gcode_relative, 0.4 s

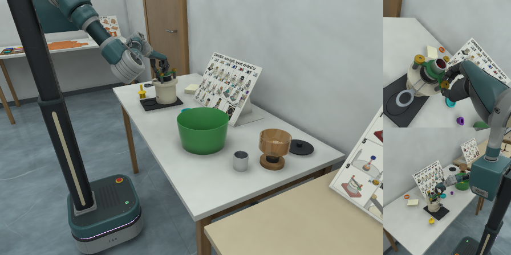R 448 7 940, 10 1 -99, 98 19 10, 17, tips 14 31 124, 24 63 125, 6 63 125, -10 43 56, -22 42 51. Base. Camera 29 -1288 1333, 36 80 -48, 90 -43 -4

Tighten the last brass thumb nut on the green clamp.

G91 G1 X0.2 Y1.6 Z-0.1 A-0.4 B-0.4 C-24.5 S2.2
